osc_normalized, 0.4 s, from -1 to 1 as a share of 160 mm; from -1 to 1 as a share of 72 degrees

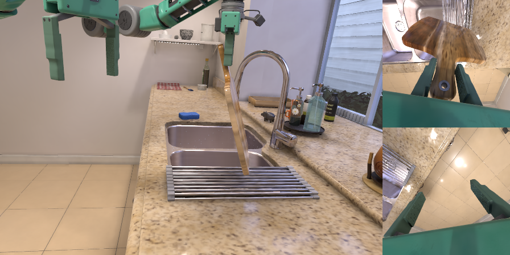R 436 -194 557, 0 0 -100, 0 -100 0, 104. L 524 232 561, 2 1 -100, 33 -95 0, 41. Base. Camera 822 -506 610, -46 84 -30, 86 50 6

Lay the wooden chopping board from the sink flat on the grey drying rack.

[0.000, 0.000, 0.000, 0.000, 0.000, 0.000, -1.00, 0.001, -0.001, 0.002, 0.000, 0.000, 0.000, 0.98, 0.149, -0.222, -0.015]
